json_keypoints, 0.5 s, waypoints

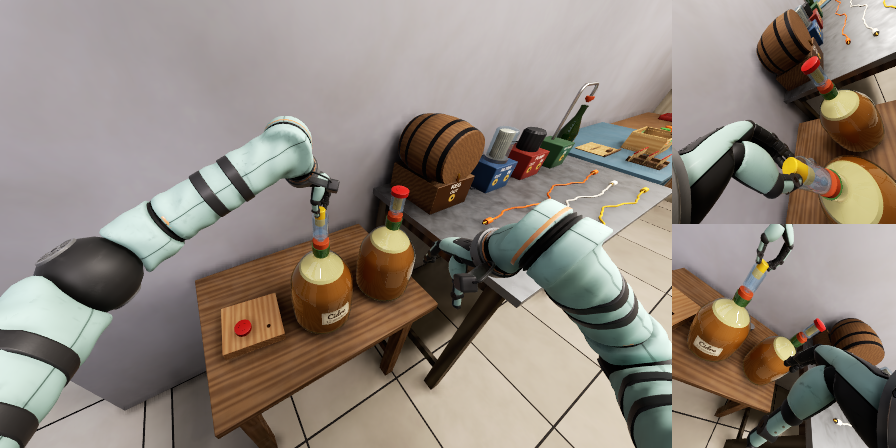R 385 -256 1041, 0 0 -100, 100 0 0, 81, tips 13 -10 103, 18 89 104, 3 90 105. L 591 -61 1069, 0 0 -100, -88 48 0, 17, tips 12 -22 104, 18 -52 106, 3 -51 105. Base. Camera 145 -16 1387, 77 -14 -63, -17 -99 2
{"right": {"points": [385.3, -256.2, 1161.2, 334.5, -256.0, 1041.4, 435.1, -256.0, 1041.0], "thumb": [12.6, -10.3, 103.3], "index": [17.8, 89.0, 104.3], "middle": [3.4, 89.6, 105.3]}, "left": {"points": [591.0, -61.5, 1189.0, 574.9, -52.6, 1069.0, 607.2, -70.1, 1069.0], "thumb": [12.0, -22.5, 104.3], "index": [17.5, -52.2, 105.6], "middle": [3.2, -51.4, 105.0]}, "base": [0.0, 0.0, 0.000]}

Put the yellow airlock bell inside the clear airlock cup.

{"right": {"points": [385.5, -256.2, 1161.1, 334.6, -256.0, 1041.4, 435.2, -255.9, 1040.9]}, "left": {"points": [591.4, -61.4, 1183.9, 581.3, -55.9, 1063.9, 601.5, -66.8, 1063.9], "thumb": [12.5, -23.5, 104.3], "index": [17.6, -51.3, 105.6]}, "base": [-0.1, 0.0, 0.000]}
